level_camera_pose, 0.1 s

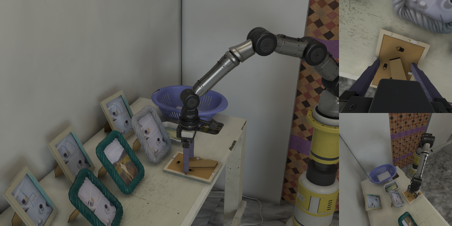R 54 854 1211, -1 100 -4, 23 4 97, 80. Camera 883, -1 48 88, 100 1 0
R514713553499600496523504597080

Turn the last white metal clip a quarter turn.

R515714550499600496523504597080
